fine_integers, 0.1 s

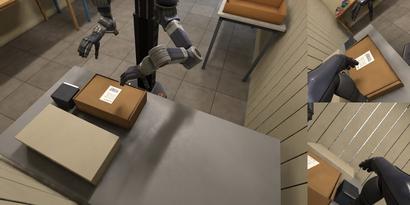R 394 -116 987, 67 6 -74, 74 7 67, 96, tips 15 -12 123, 21 106 124, 4 106 125, -12 106 122, -28 105 102. L 500 234 1024, 0 1 -100, -8 100 1, 96, tips 15 12 123, 21 -105 125, 4 -106 125, -12 -106 122, -28 -104 102. Base. Camera 986 517 1642, -55 -21 -81, -40 92 4
39394,-11576,98719,17188,18899,7251,9600,1491,-1239,12282,2073,10581,12411,444,10625,12533,-1215,10645,12162,-2794,10454,10210,49985,23439,102395,1283,-31375,-134,9600,1484,1232,12267,2109,-10461,12460,404,-10616,12526,-1239,-10630,12193,-2780,-10413,10234,0,0,0

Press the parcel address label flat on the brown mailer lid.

done
